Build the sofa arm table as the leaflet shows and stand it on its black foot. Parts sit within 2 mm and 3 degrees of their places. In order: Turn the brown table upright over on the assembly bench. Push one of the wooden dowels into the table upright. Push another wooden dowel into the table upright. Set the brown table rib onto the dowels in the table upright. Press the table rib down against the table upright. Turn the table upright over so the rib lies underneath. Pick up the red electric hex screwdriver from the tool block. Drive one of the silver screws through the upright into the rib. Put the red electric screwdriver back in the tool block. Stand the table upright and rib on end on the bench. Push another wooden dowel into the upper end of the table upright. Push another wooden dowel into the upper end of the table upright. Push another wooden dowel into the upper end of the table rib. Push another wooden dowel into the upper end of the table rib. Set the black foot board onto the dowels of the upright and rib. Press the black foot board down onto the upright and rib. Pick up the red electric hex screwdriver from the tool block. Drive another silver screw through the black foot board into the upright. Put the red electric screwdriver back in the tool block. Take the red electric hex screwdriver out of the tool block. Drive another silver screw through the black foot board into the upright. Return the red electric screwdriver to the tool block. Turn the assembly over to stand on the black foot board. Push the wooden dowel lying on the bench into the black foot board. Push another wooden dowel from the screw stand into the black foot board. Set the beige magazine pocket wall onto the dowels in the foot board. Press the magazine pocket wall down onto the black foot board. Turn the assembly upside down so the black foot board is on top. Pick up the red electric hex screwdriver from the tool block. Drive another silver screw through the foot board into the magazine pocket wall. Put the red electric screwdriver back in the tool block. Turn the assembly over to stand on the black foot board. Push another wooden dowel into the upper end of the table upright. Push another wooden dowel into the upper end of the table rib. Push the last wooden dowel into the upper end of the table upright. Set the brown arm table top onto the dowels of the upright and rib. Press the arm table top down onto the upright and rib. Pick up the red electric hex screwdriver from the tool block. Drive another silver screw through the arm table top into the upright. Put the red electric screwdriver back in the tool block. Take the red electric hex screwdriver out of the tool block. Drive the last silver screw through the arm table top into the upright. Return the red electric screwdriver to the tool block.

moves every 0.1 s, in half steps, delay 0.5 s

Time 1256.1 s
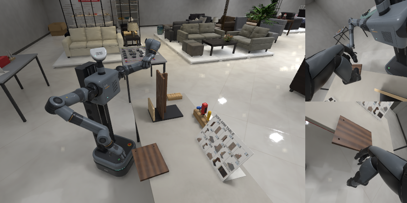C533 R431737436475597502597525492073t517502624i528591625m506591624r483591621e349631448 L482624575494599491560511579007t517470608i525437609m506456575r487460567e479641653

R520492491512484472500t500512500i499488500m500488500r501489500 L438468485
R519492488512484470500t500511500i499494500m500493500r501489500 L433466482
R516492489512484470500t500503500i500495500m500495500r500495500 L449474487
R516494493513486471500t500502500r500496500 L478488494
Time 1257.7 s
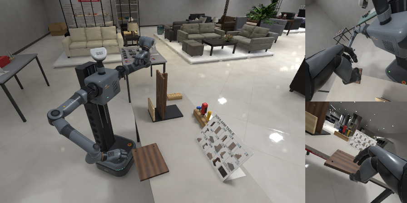C533 R442733432537587533587455519040t517519624i526575625m506576625r485576621e342655448 L468616571493599491560511579007t517470608i525437609m506456575r487460567e480637650

R507502500508502465500e521578539
R506504499507504466500e525572539
R507504500507506466500
R507504500506508464500e537560539
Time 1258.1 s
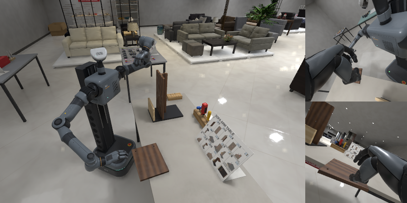C533 R444732431557571541572433517041t517518624i526576625m506576624r485576621e340676453 L468616571493599491560511579007t517470608i525437609m506456575r487460567e480637650

R506502499506508464500e543558541
R506502501507508466500e548550537
R507502500505508465500e554540531
R509504501505508465500e560534525
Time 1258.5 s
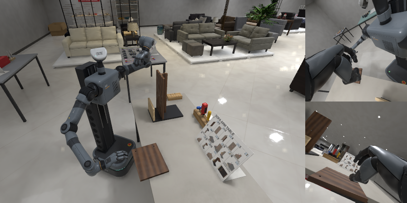C533 R446732431574551543552415512041t517518624i526576625m506576624r485576621e344693462 L468616571493599491560511579007t517470608i525437609m506456575r487460567e480637650

R509504501507508466500e563526520
R509502501505508465500e566516515
R508502503503506476500e550508507
R503500502502502489500
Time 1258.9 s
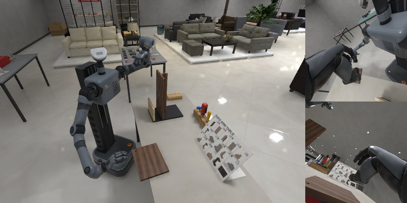C533 R448731430587527540528404505041t517518624i526576625m506576624r485576621e353705470 L468616571493599491560511579007t517470608i525437609m506456575r487460567e480637650

L499500502
hold
R500500500
hold
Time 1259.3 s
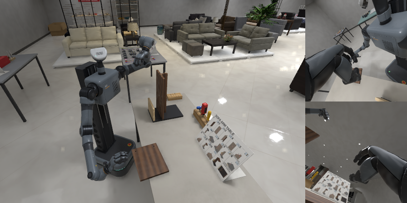C533 R450731430594502535502400500041t517518624i526576625m506576624r485576621e367711474 L468616571493599491560511579007t517470608i525437609m506456575r487460567e480637650

hold
R502500501 L497498501
L497498501
hold
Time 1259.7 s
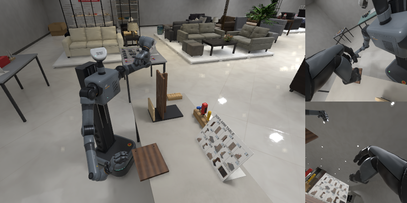C533 R450731430594500535500400500041t517518624i526576625m506576624r485576621e370711475 L468616571494599491560511579007t517470608i525437609m506456575r487460567e479637651

hold
R500502500
R500510500e500510500 L500508500e499506502
R500522500e500524500 L500522500e499520502
R500534500e500536500 L500536500e499534502
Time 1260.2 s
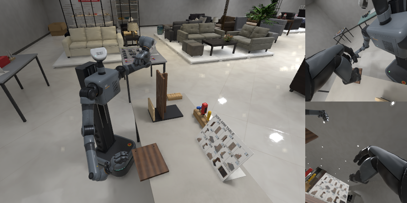C533 R450731430594500535500400500041t517518624i526576625m506576624r485576621e370711475 L468616571493599491560511579007t517470608i525437609m506456575r487460567e479637651

R500546500e505538496 L500546500e498544503
R500552500e510538495 L500552500e497548505
R500546500e507538497 L500546500e499544502
R500540500e501538498 L500540500e500540500
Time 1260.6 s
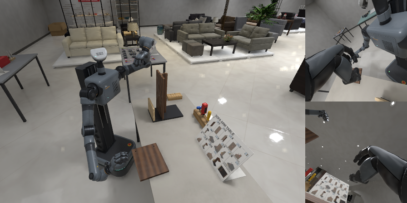C533 R451733430594500535500400500041t517518624i526576625m506576624r485576621e370712475 L468618571493599491560511579007t517470608i525437609m506456575r487460567e479637651

R500538500e498540499 L500538500e500538500
R500536500e497542501 L500538500e501538498
R500538500e499542502 L500538500e501540498
R500540500e500540500 L500538500e500540500
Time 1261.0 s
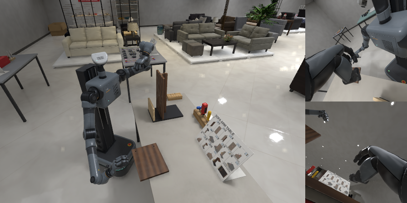C533 R451744430594500535500400500041t517518624i526576625m506576624r485576621e372722474 L468629571493599491560511579007t517470608i525437609m506456575r487460567e479649652

R500540500e501538498 L499540502e500540500
R500538500e500540500 L499538502e500540500
R500528500e492544505 L500530500e502534497
R500516500e489534507 L500516500e501520494
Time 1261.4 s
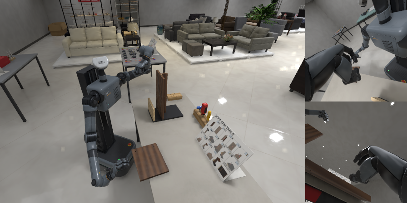C533 R450752430594500535500400500041t517518624i526576625m506576624r485576621e371729474 L468637571493599491560511579007t517470608i525437609m506456575r487460567e479655652

hold
hold
hold
hold
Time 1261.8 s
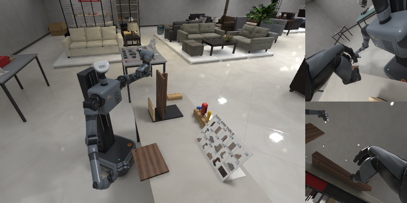C533 R451760430594500535500400500041t517518624i526576625m506576624r485576621e372738474 L468645571493599491560511579007t517470608i525437609m506456575r487460567e479664652

R502500501
R511500505
R523502512e517510515
R528500515e519512519 L500500500
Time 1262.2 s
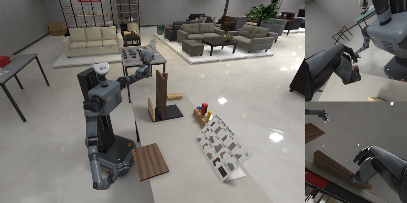C533 R450761430594500535500400500041t517518624i526576625m506576624r485576621e370742475 L468646571493599491560511579007t517470608i525437609m506456575r487460567e479667651

R527500517e513506513
R527500517
R527500514
R528502512
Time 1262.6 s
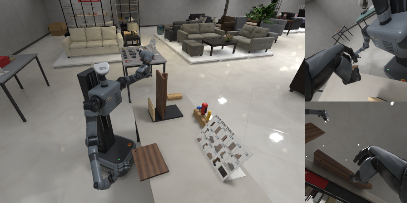C533 R453761431594500535500400500041t517518624i526576625m506576624r485576621e372743476 L468646571494599491560511579007t517470608i525437609m506456575r487460567e479667651

R530502512
R530500512
R529498511
R529500511
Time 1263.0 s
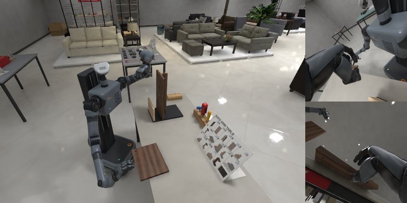C533 R458761434594500535500400500041t517518624i526576625m506576624r485576621e374744478 L468646571493599491560511579007t517470608i525437609m506456575r487460567e479667651

R529502511
R530500512
R527500510
R516500505
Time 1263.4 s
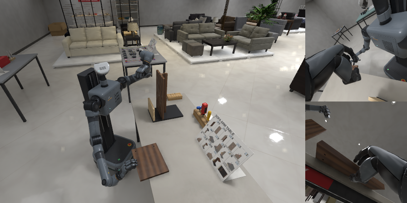C533 R465761437594500535500400500041t517518624i526576625m506576624r485576621e377744479 L468646571493599491560511579007t517470608i525437609m506456575r487460567e479667651

hold
R500500500
Rt500503500i500497500m500497500r500496500
Rt500505500i500495500m500495500r501494500
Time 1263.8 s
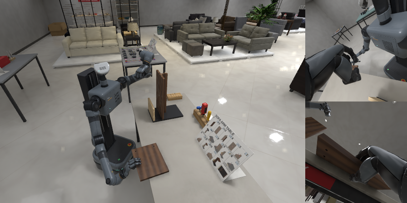C533 R471761439594500535500400500041t517518624i526576625m506576624r485576621e381744479 L468646571493599491560511579007t517470608i525437609m506456575r487460567e479667651

Rt500505500
Rt500505500i500495500m500495500r501494500
Rt500504500i500495500m500495500r501494500
Rt500504500i500495500m500495500r501494500
Rt500504500i500495500m500495500r501494500
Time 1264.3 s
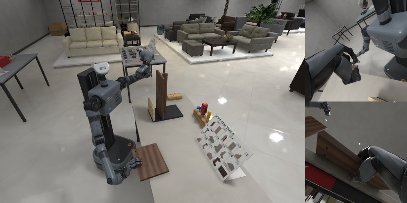C533 R473761440594500535500400500040t517518624i526576625m506575624r485575621e383743479 L468646571493599491560511579007t517470608i525437609m506456575r487460567e479667651

Rt500504500i500495500m500495500r501494500
Rt500504500i500495500m500495500r500499499
Rt500505500i500495500m500495500
Rt500505500i500499500m500501500
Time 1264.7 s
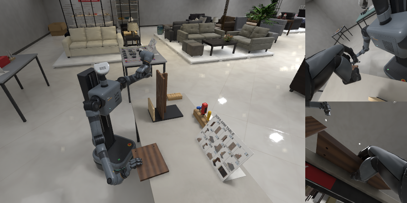C533 R473761440594500535500400500027t517525624i525568625m506568625r486566621e383743479 L468646571493599491560511579007t517470608i525437609m506456575r487460567e479667651

Rt500505500
Rt501509497i499493498m500496498r500499500
Rt503526489i499482494m500488496r500497499
Rt506541478i498472488m500483493r500494498
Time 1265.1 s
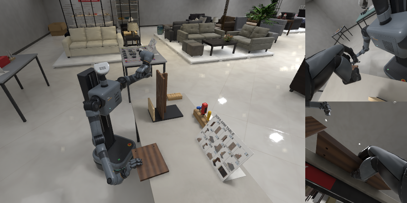C533 R473761440594500534500400500018t517529624i525564625m506563625r486563622e383743479 L468646571493599491560511579007t517470608i525437609m506456575r487460567e479667651

Rt507544474i498471486m500483493r501493498
Ri498471486
Rt508544474
Rm500483492
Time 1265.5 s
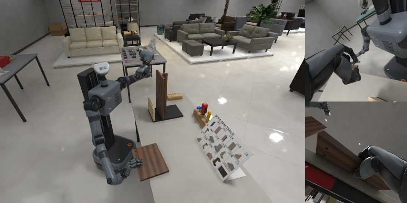C533 R473761440594500535500400500014t517533624i525563625m506564625r486564621e383743479 L468646571493599491560511579007t517470608i525437609m506456575r487460567e479667651

Rr501493498
hold
R500500500
R500494500
R500486500
R500478500
R500470500
R498460499501500498500
R498452499
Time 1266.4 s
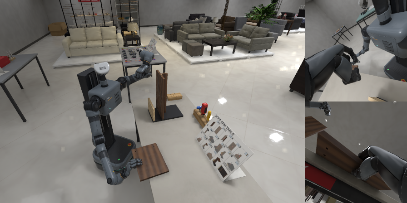C533 R473761440594500534500400500011t516534623i525561625m506562625r486562621e382744480 L468646571493599491560511579007t517470608i525437609m506456575r487460567e479667651

R498450499r501492497e477506507
R498450499e479504503
R498450499i497469484r501491497e483504504
R499450502e488502504
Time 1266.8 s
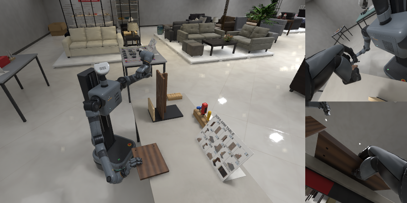C533 R473757440594501535501400500011t516534623i525561625m506562625r486562621e380745481 L468646571493599491560511579007t517470608i525437609m506456575r487460567e479667651

R499450502
R499454502
R497470501
hold
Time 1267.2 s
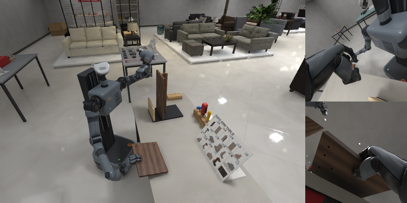C533 R473747440594501535501400500011t517535623i525563625m506562625r486562621e375746483 L468646571493599491560511579007t517470608i525437609m506456575r487460567e479667651

hold
hold
hold
R499496502500500496500
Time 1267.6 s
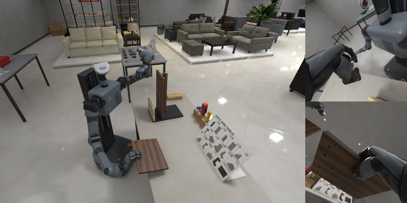C533 R473737440594501535502400500011t517535623i525563625m506562625r486562621e371747484 L468646571493599491560511579007t517470608i525437609m506456575r487460567e479667651

R499486502501500494500
R500466500501496491500t507542475m500482491
R500450500502494489500
R500446500502494489500e512502503
R500448500502496489500e515504507
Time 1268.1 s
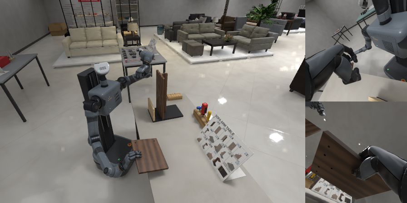C533 R473737440594501535501400500011t517535623i525563625m506562625r486562621e371747484 L468646571493599491560511579007t517470608i525437609m506456575r487460567e479667651

R500448500501496491500e512500503
R500448500503494492500e509496496
R497448501504494490500e509496494
R497448501502496489500e509496494
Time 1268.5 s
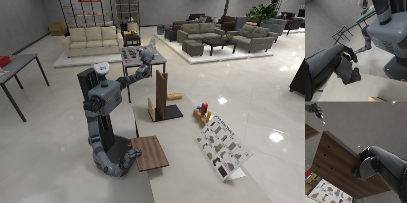C533 R473729440593497538497400499011t517535623i525563625m506562625r486562621e373747483 L468646571493599491560511579007t517470608i525437609m506456575r487460567e479667651

R500450500501496491500e511494493
R500448500501494491500e518496497
R500446500502494489500e526500504
R501448503504494490500e527500505
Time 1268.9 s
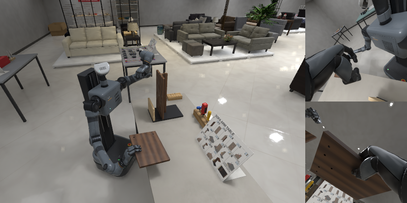C533 R473719440591493541493400498011t517535623i525563625m506562625r486562621e374746483 L468646571493599491560511579007t517470608i525437609m506456575r487460567e479667651

R501450503504494490500e522496499
R500450500502496489500e516494493
R498448499502496489500e515494491
R500448500501496491500e515492491
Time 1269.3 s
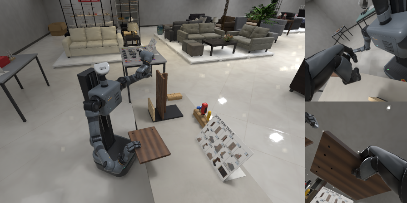C533 R473707439589488545488401497011t517535623i525563625m506562625r486562621e378745481 L468646571493599491560511579007t517470608i525437609m506456575r487460567e479667651

R500448500503494492500t507541476r501491496e515492491
R499446502504494490500e517492492
R499448502502496489500e524492496
R500460500501496491500e525494501
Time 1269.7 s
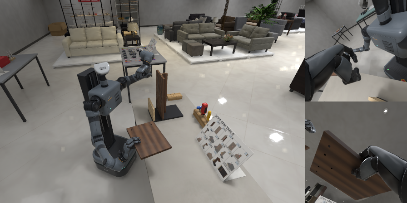C533 R473698439586484548484401496011t517535623i525563625m506562625r486562621e380744480 L468646571493599491560511579007t517470608i525437609m506456575r487460567e479667651

R499480502e516500505
R499494502502500497500e506502506
Re502502504
hold
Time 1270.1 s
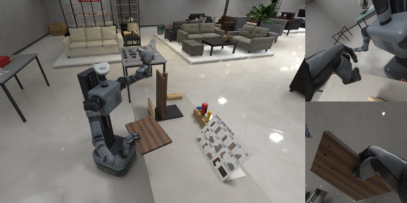C533 R473686439583479551479402494011t518535623i525563625m506561625r486561621e384742477 L468646571493599491560511579007t517470608i525437609m506456575r487460567e479667651

R499494502 L499496502
R501486503e505490503 L499490502e500490500
R499476502t505541477r501493497e504480505 L499482502e499480502
R498466503e504470505 L496472502e499470502
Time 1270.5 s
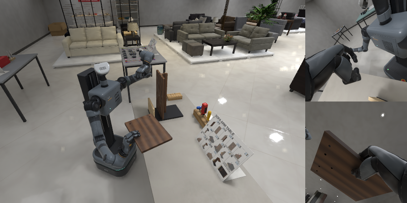C533 R473684439583478552479403494011t518534622i525563625m506561625r486561621e386742477 L468646571493599491560511579007t517470608i525437609m506456575r487460567e479667651

R498458503e504464505 L496462502e500464500
R499450502e503460502 L498454503e501458498
R499444502e504458500 L499446502e501452494
R499450502e504460500 L499452502e502456497
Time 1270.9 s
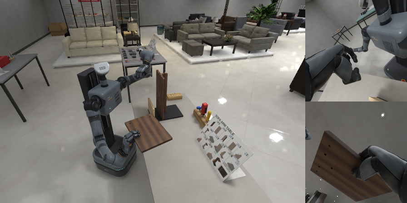C533 R473682439583478552479403494011t518534622i525563625m506561625r486561621e386741477 L468645571493599491560511579007t517470608i525437609m506456575r487460567e479666651

R499456502e505462503 L499460502e501460498
R499456502e505462503 L499460502e500462500
R499458502e504462505 L499462502e500462500
R499458502e502462504 L496460502e500462500
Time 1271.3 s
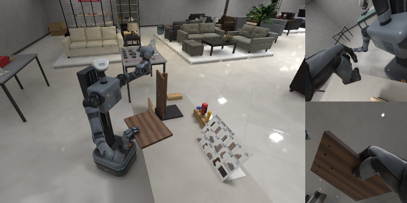C533 R473671439583478552479403494011t517534622i525562625m506561625r486561621e386731477 L468634571493599491560511579007t517470608i525437609m506456575r487460567e480655650

R499458502e502462504 L496462502e500462500
R498454503e505462503 L499460502e500460500
R498456503e504462505 L499460502e500460500
R499460502e504462505 L498462503e499462502
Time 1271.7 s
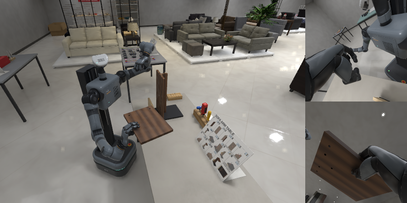C533 R473662439583478552479403494011t517534622i525562625m506561625r486561621e386722477 L468625571493599491560511579007t517470608i525437609m506456575r487460567e480646650

R499458502e503460502 L498460503e500460500
R499454502e503460502 L499456502e501458498
R499456502e505460503 L497460501e500460500
R499458502e504462505 L497462501e499462502
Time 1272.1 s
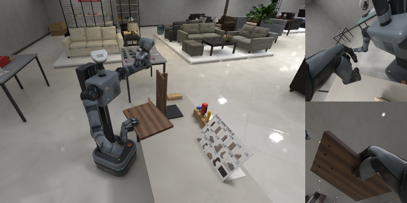C533 R473655439583478552479403494011t517534622i525562625m506561625r486561621e386715477 L468618571493599491560511579007t517470608i525437609m506456575r487460567e480640650

R499456502t504541478i497468483m500483490e504462505 L499460502e499460502
R498458503e502462504 L498462503e499462502
R498458503e502462504 L498462503e500462500
R499456502e505460503 L499458502e500460500
